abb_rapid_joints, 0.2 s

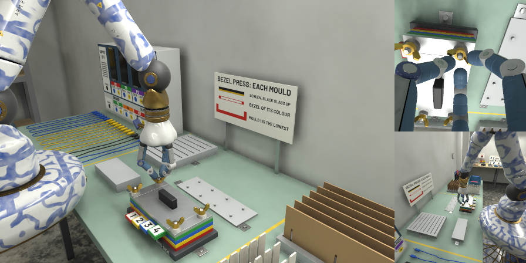R joints -13 25 -33 129 26 32 -22, 392 -99 97, -1 0 -100, 95 -32 -1, 12, tips 0 -16 145, 21 6 146, -4 3 140. Torso joints 574. Base. Camera 96 -732 473, 51 78 -35, 83 -55 -2
MoveAbsJ [-12.8,25.4,-33.4,129.1,25.9,32.4,-21.7], vmax, fine, tool0;
g_MoveTo 12.1;
Set_thumb [0.0,-15.6,145.4];
Set_index [20.5,6.5,146.5];
Set_middle [-4.2,2.7,139.9];
Set_torso [574.0];
Set_base [0.0,0.0,0.0];

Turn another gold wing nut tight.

MoveAbsJ [-20.1,18.7,-39.7,128.9,19.0,38.6,-11.3], vmax, fine, tool0;
g_MoveTo 33.8;
Set_thumb [0.0,-27.8,146.0];
Set_index [28.0,13.5,146.5];
Set_middle [-19.7,11.7,144.4];
Set_base [0.0,0.1,0.0];
